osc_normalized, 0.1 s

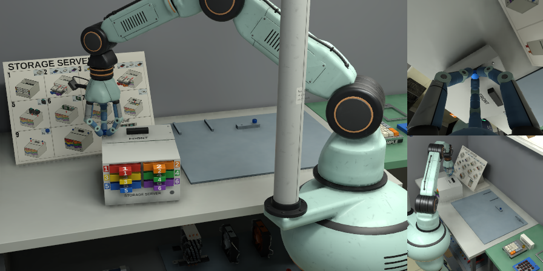R 450 439 144, 0 1 -100, 22 -98 -1, 10, tips 0 -13 146, 12 5 146, -11 7 146. Base. Camera -859 803 763, 81 -41 -43, -44 -90 2

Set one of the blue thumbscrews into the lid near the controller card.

[0.000, 0.000, 0.000, -0.001, -0.003, -0.341, 1.00, 0.000, 0.000, 0.000, 0.000, 0.000, 0.000, 0.000, 0.000, 0.000, 0.000, 0.000, 0.000]
